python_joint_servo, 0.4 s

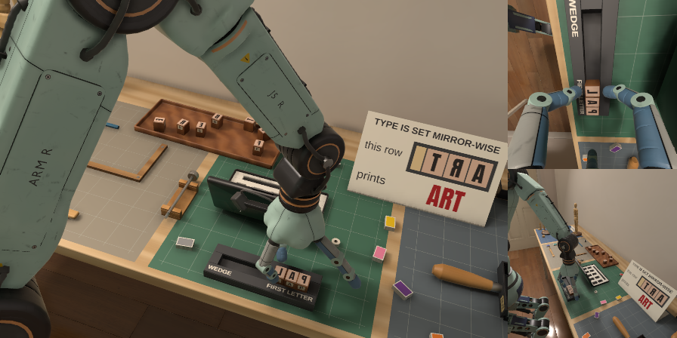R joints 30 14 120 7 38 -14, 325 -204 49, -4 -1 -100, 93 -36 -3, 95, tips 0 -27 147, 23 13 147, -98 56 127. Torso joints 145. Base. Camera -178 -365 694, 69 32 -64, 48 -88 7
arm.servo_j([0.523, 0.250, 2.088, 0.120, 0.660, -0.244])
arm.gripper.move(0.095)
arm.move_thumb(0.000, -0.027, 0.147)
arm.move_index(0.023, 0.013, 0.147)
arm.move_middle(-0.098, 0.056, 0.127)
torso.move(0.145)
base.move(0.000, 0.000, 0.000)

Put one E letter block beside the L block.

arm.servo_j([0.487, 0.119, 2.005, 0.089, 0.868, -0.195])
arm.gripper.move(0.094)
arm.move_thumb(0.000, -0.026, 0.147)
arm.move_middle(-0.098, 0.056, 0.126)
